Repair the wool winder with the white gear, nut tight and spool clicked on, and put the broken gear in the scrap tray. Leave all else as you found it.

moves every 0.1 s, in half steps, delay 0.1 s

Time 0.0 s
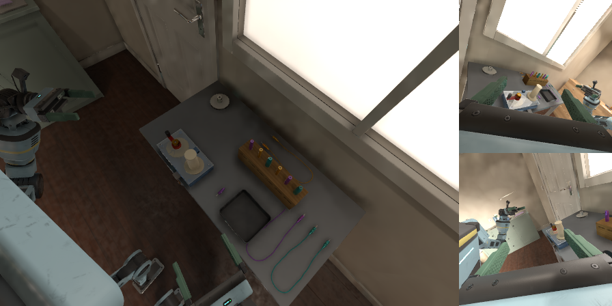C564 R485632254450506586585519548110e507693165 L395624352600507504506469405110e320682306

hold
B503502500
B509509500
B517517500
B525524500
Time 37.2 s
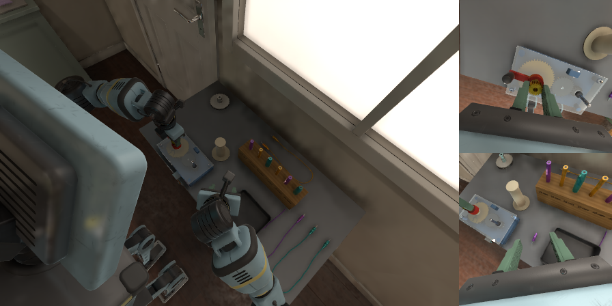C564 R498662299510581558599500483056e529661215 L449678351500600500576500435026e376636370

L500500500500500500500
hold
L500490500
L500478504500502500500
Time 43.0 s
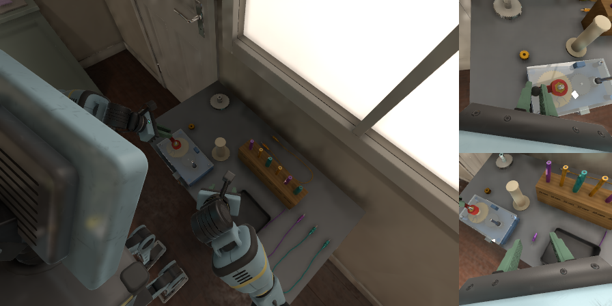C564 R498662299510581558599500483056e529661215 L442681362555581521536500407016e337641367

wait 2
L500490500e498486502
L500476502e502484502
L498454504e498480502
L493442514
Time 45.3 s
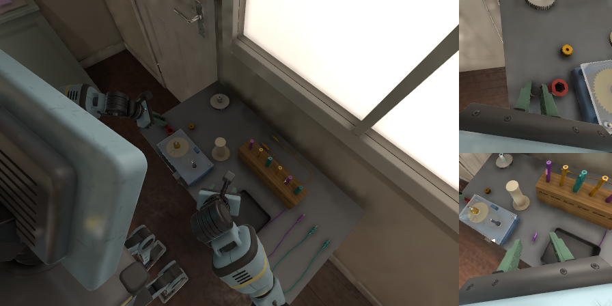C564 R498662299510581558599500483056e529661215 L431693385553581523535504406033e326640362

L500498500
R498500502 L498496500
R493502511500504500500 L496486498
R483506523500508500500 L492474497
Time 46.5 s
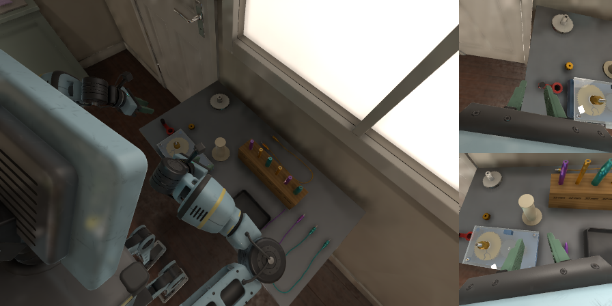C564 R478669327538579549581498441047e517640253 L419668387543581540566502425036e319632359

R451514573508532495500e425438585 L477464512500478496500
R454512569508528495500e425464571 L484474507500486498500
R465510552508518497500e441488548 L492486505
R476508532504510500500e462492529
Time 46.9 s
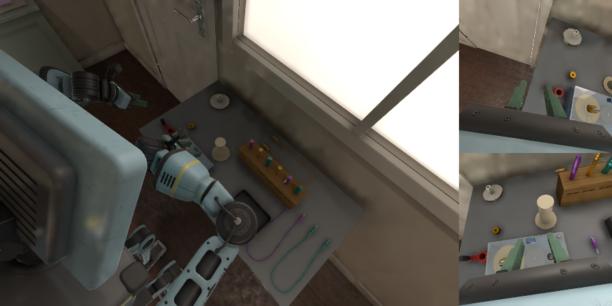C564 R469671341550575544567499426047e502632269 L415662389540580544574500433036e318630359

R491502515e485490511 L500500500500500500500
hold
hold
hold
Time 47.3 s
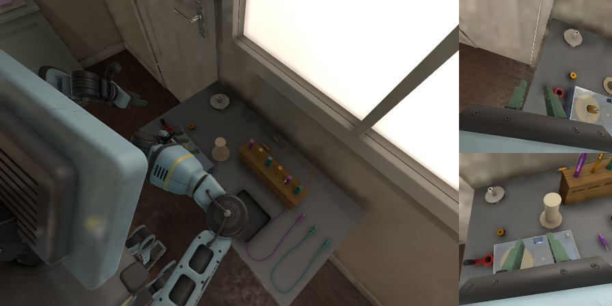C564 R467672343550575544566500425047e500630270 L415662389540580544574500433036e318631359

R500508502
R504518504
R508532505500502500500
R512542505
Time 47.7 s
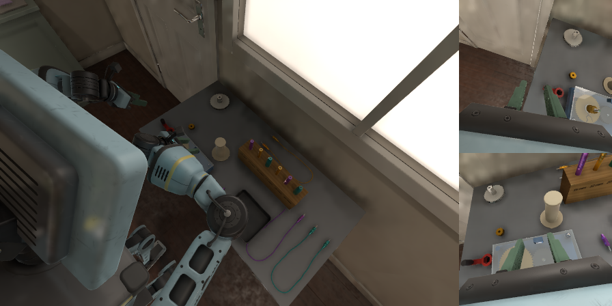C564 R468675344550575544566500425047e500632270 L415662389540580544574500433036e318631359

R510542505
R508534505
R506526506
R506518504
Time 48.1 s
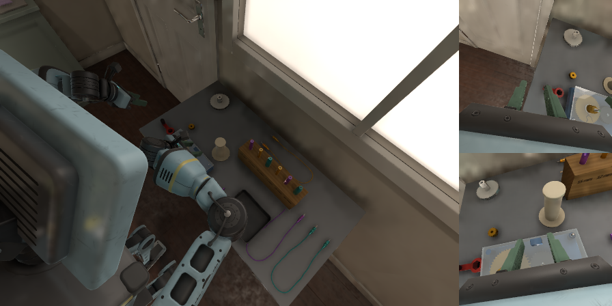C564 R470683345551575543565500424047e500637270 L415662389540580544574500433036e318631359

R502510502
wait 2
R500500500500500500460
R500500500500500500460
R500500500500500500460
hold
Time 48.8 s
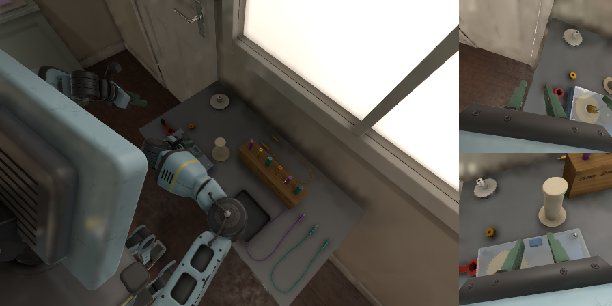C564 R471684346551574543565500424047e500637270 L415662389540580544574500433036e318631359

hold
R500500500500500500460
R500500500500500500472
hold
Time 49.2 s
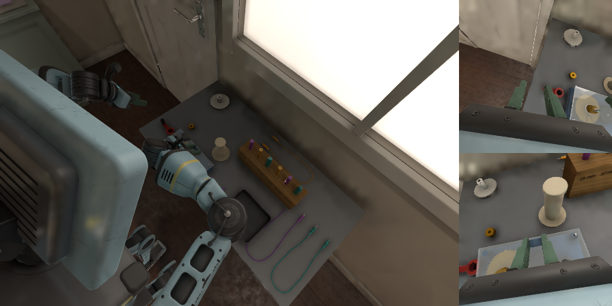C564 R471684346551574543565500424023e500637270 L415662389540580544574500433036e318631359

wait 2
R500488500
R500476500 L502500498
R500458500 L509502489
R502446500 L518504477500502500500
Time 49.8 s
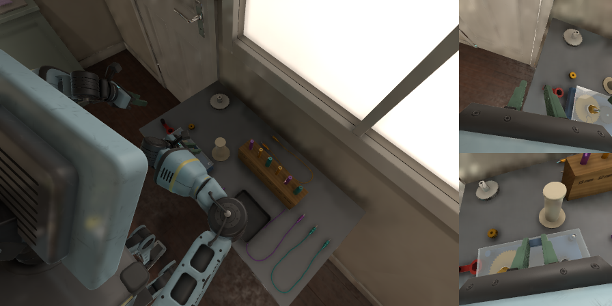C564 R470680346551574543565500424023e500635270 L416663388540580544574500433036e319631359

R509436491 L535510456500504500500
R521436479 L552514434500506500504
R541450455 L563518420500506500500
R562468434500502500500 L567520415500508500500
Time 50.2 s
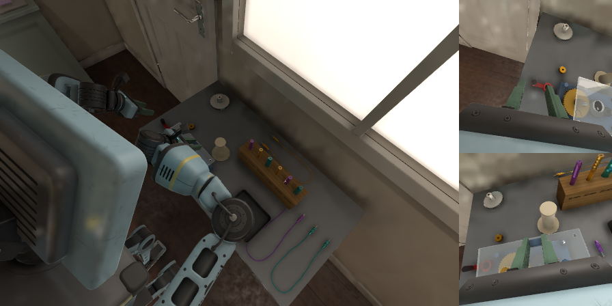C564 R475667341551574544565500424023e506629266 L426665375542580543572500430040e329634364

R569480423e574486431 L568520411500510500500e588518530
R571488421e571488423 L568520411500510500504
R571492421e567494417 L565518418500508500500
R571496421e564500410 L557516426498506502500
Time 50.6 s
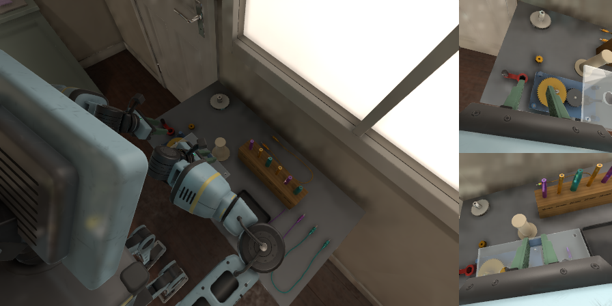C564 R490664324551574544565500424023e521627250 L441670357544580540567500426044e349638370

R571498421e556498406 L542512445498504500500
R569500421 L526508466500502500500
R567500421 L511504485
R569502423
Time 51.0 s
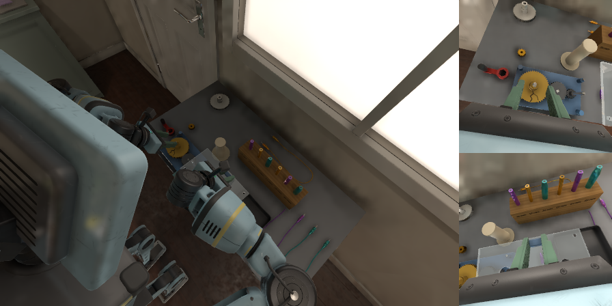C564 R506664307551574544565500424023e532627228 L448672349545581539565500424044e361640371

R571502423
R569504423500500502500e520500380
R569504421e512498375
R569502421e502502376
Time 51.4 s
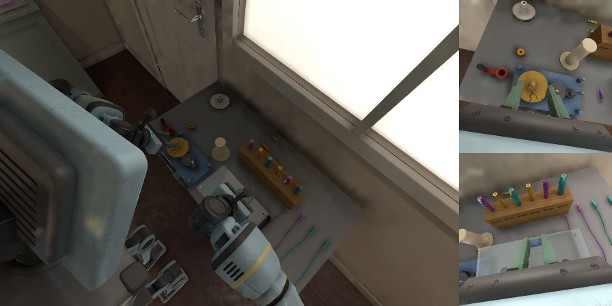C564 R521665291551574544565500424023e537628203 L448672349545581539565500424044e361640371

R569502423e492506378
R571502423e482500377
R569504423
R569504421
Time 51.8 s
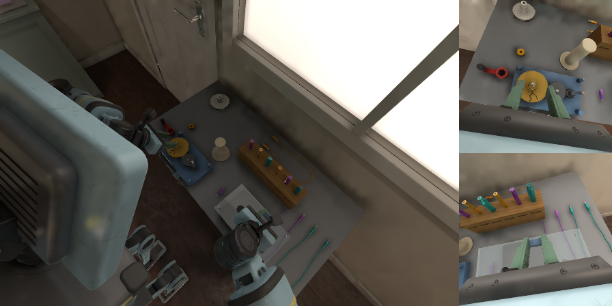C564 R536665274551574544565500424023e534628177 L448671349545581539565500424044e361640371

R569504421
R571502423
R571500423
R569500423
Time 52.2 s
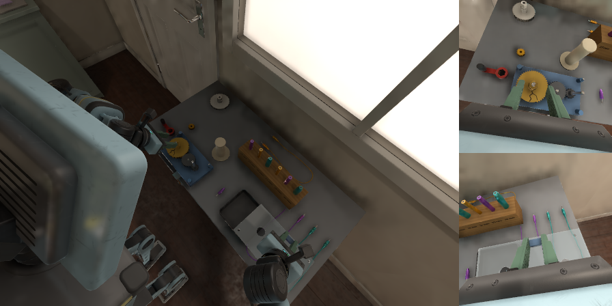C564 R552666258551574544565500424023e524629156 L448672349545581539565500424044e361640371

R565498430
R558498438
R543498453
R526500470
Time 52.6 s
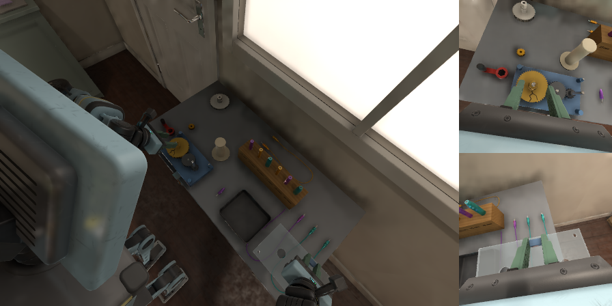C564 R564666244551574544565500424023e516628145 L448672349545581539565500424044e361640371

R511500487
hold
hold
L504512504
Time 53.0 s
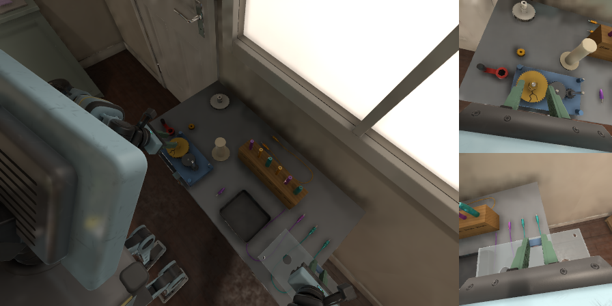C564 R566666242551574543565500424023e515628144 L448672349545581539565500424044e361640371

L507526508
L511540511500502500500
L513546513
L511540511
